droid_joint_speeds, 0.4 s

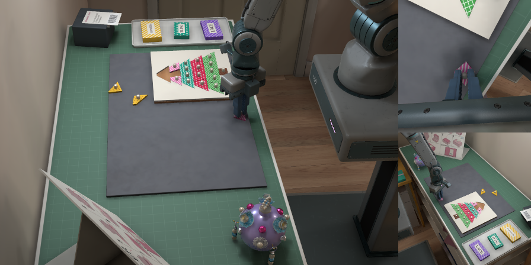R joints -18 26 -11 137 16 18 51, 394 46 27, 0 0 -100, -85 -53 0, 9. Torso joints 546. Camera 600 1119 924, -7 -74 -67, -100 7 3

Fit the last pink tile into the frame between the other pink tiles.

[-0.03, -0.04, -0.03, 0.00, -0.02, 0.04, 0.02, 0.95, 0.000]
